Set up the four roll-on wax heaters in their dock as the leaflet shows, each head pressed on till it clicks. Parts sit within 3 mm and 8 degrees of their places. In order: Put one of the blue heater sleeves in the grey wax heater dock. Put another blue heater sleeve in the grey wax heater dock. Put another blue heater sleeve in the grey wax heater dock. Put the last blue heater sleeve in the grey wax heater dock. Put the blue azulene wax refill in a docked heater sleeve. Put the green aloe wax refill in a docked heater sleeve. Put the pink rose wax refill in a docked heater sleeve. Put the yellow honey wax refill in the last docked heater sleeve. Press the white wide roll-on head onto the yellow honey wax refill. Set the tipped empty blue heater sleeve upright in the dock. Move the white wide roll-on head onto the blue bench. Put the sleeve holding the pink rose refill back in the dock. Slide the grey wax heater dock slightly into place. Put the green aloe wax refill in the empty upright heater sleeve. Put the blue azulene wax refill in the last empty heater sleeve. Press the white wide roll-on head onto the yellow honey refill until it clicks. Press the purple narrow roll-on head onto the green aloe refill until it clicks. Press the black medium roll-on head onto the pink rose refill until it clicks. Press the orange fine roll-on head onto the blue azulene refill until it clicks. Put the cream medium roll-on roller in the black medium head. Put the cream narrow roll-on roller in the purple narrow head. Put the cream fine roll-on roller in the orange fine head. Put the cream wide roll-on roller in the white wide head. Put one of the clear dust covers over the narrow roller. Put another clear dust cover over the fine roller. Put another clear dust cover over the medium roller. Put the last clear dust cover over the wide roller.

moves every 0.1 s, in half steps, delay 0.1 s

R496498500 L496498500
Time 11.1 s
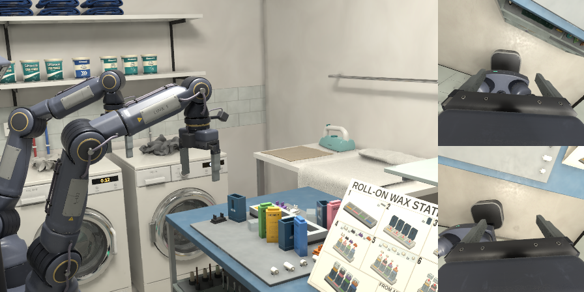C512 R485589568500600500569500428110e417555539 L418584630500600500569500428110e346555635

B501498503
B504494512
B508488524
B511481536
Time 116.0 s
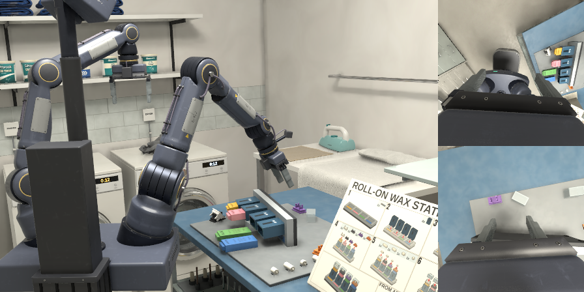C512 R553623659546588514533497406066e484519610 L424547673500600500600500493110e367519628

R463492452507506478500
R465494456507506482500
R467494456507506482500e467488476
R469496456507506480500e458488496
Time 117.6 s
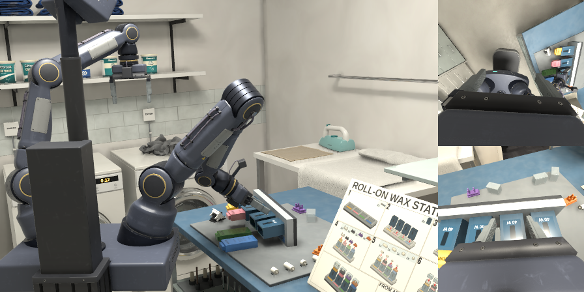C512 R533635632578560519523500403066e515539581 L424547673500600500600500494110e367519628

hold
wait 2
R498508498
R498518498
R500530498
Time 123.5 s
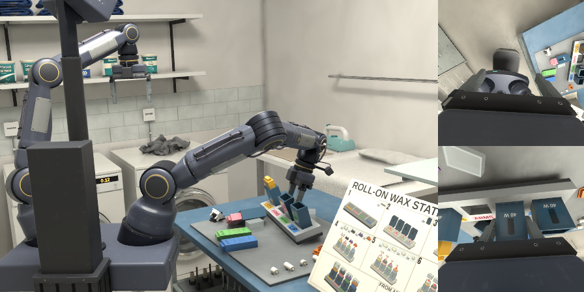C512 R556637638461592490523499403060e533564584 L424547673500600500600500494110e367519628

R504514500497500520500
R502514500497500516500
R500514500497500514500
R500514500499500512500
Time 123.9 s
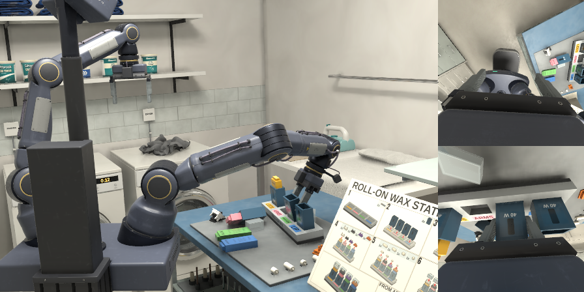C512 R558638639448584487523499403060e536573591 L424547673500600500600500493110e367518628

R498512498499500510500
R496512498498500506500
R496512498498500506500
R498512498499500510500
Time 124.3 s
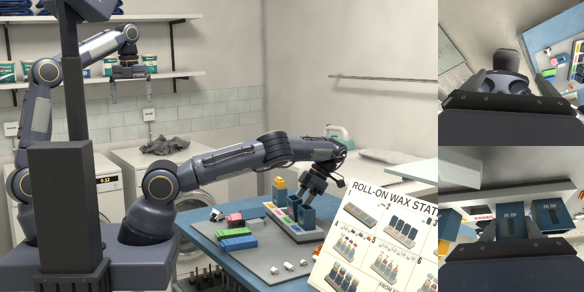C512 R560639639442580486523499403060e538578595 L424547673500600500600500493110e367518628

R496512498499500512500
R496508498497500512500e496504536
R496502498497500510500e493486549
hold
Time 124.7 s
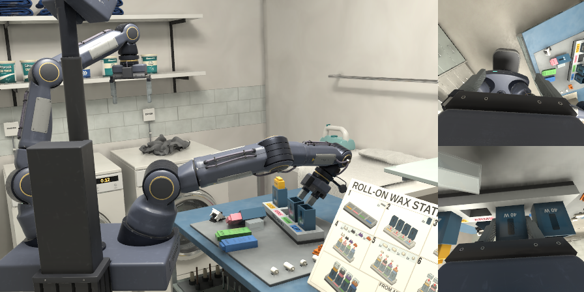C512 R560641639435575485523500403060e537579602 L424547673500600500600500493110e367519628

hold
hold
R496500496500500500510
R496500496500500500507
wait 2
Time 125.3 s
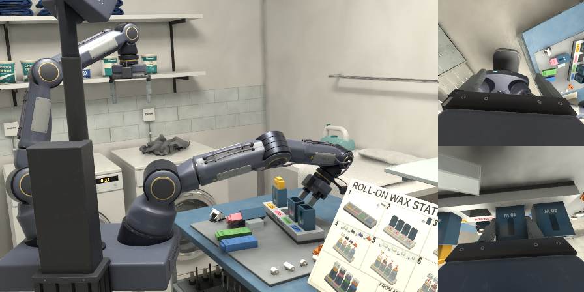C512 R560641639435574484523500403060e537579603 L424547673500600500600500494110e367518628

hold
hold
hold
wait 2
R498492498502500494500
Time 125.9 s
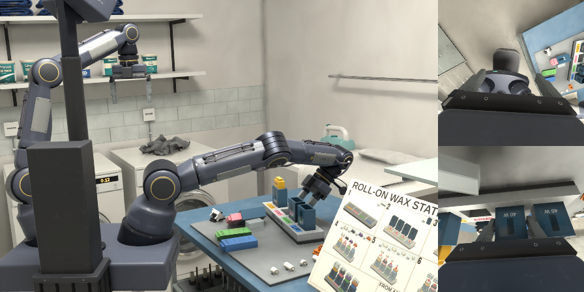C512 R560641639435574484523499403067e537579602 L424547673500600500600500493110e367518628

R498486498503500484500
R496474498506500474500e488442459
R498462498508500467500e479432447
R498452498508500463500e473428446
